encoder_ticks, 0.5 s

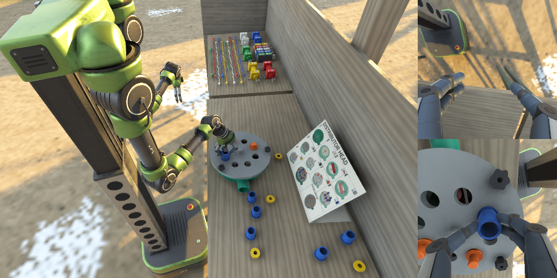R joints -40 -5 100 -31 -73 -122, 409 -4 963, -2 3 -100, -97 24 3, 29, tips 0 -22 143, 12 23 145, -12 25 145. L joints 50 -18 124 -18 -71 -152, 261 490 1038, 0 0 -100, 22 98 0, 79, tips 0 49 145, 12 -47 147, -12 -48 147. Torso joints 827. Base. Camera 178 -750 1888, 14 68 -72, 96 -27 -7
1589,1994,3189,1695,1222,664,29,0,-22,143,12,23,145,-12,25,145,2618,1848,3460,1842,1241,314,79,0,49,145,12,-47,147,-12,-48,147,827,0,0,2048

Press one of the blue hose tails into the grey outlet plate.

1589,1989,3203,1697,1209,657,14,0,13,124,12,-6,133,-12,-6,133,2618,1847,3463,1842,1238,313,80,0,49,145,12,-48,147,-12,-48,147,826,0,0,2048
